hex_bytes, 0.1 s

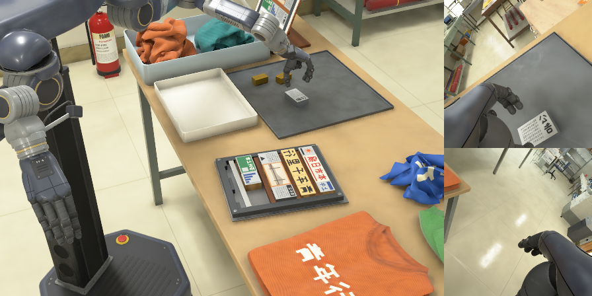R -341 796 858, 0 100 0, 52 0 -86, 96, tips 15 -12 123, 21 106 124, 4 106 125, -13 107 122, -28 104 102. L 205 982 1667, -1 100 0, -88 -1 -47, 53, tips 15 -13 124, 24 -81 125, 6 -81 125, -10 -40 66, -21 -39 59. Base. Camera 1063, -2 60 80, 100 4 0

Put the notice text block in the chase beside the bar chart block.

8008008008008008000008008008008008008008008008008008008008008008008047FD808800800800716800800800800800800800800800800800800800800800800800800
